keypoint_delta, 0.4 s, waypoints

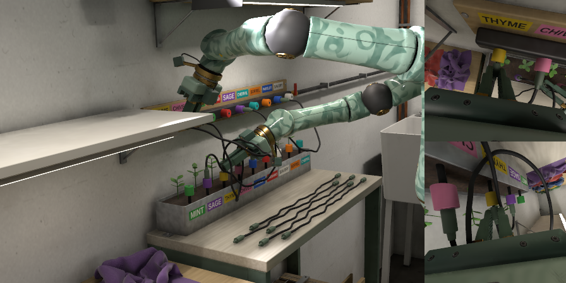R 23 364 1489, -81 46 -37, 43 3 -90, 12. L -78 223 1358, -45 88 12, 55 17 82, 12. Base. Camera 1362, -1 20 98, 100 4 0

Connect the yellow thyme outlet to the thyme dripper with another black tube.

R496515501512510486502508508 L489504506488494495501498514 B500500500
